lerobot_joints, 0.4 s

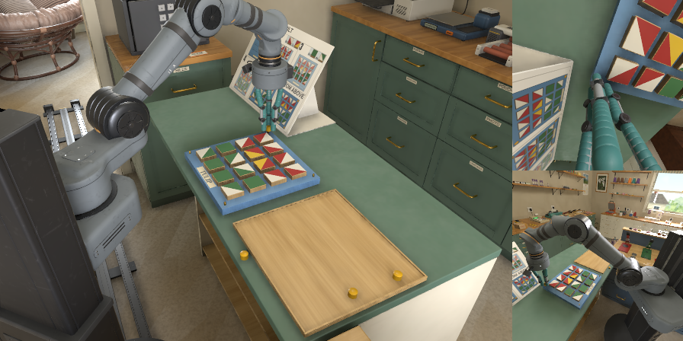R joints 3 23 47 70 -20 74 24, 628 -208 49, 0 0 -100, -94 -34 0, 17. Torso joints 732. Base. Camera -411 -568 671, 76 29 -58, 36 -93 0
{"j1.pos": 2.6, "j2.pos": 23.5, "j3.pos": 46.9, "j4.pos": 70.3, "j5.pos": -20.5, "j6.pos": 73.9, "j7.pos": 23.5, "grip.pos": 13, "t1.pos": 732.2, "forward.pos": 0.0, "left.pos": 0.0, "turn_left.pos": 0.0}

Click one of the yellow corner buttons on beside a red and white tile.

{"j1.pos": 2.3, "j2.pos": 23.9, "j3.pos": 47.4, "j4.pos": 70.9, "j5.pos": -20.0, "j6.pos": 72.5, "j7.pos": 23.8, "grip.pos": 7, "t1.pos": 732.2, "forward.pos": 0.1, "left.pos": 0.1, "turn_left.pos": 0.0}
